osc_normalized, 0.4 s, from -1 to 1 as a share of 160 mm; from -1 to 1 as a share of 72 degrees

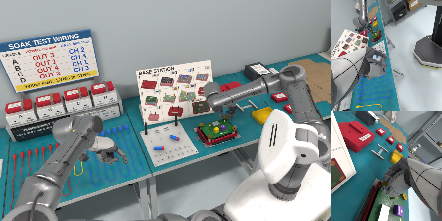R 614 -374 55, 0 0 -100, -22 -98 0, 15, tips 16 35 134, 26 67 135, 7 66 135, -11 44 70. L 512 322 231, 0 14 -99, -6 99 14, 0, tips 27 -85 102, 31 -119 131, 6 -44 70, -11 -41 63. Base. Camera -113 455 998, 65 -40 -65, -54 -84 -1

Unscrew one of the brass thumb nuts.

[-0.003, -0.001, 0.003, -0.003, 0.005, 0.394, 1.00, 0.003, 0.002, 0.002, 0.000, 0.000, 0.000, 0.000, 0.000, 0.000, 0.000, 0.000, -0.016, 0.000, 0.000, 0.000, 0.000, 0.000, 0.000, 1.00, 0.000, 0.000, 0.000, 0.000, 0.000, 0.000, 0.000, 0.000, 0.000, 0.000, 0.000, 0.000, 0.000, 0.000, 0.000]
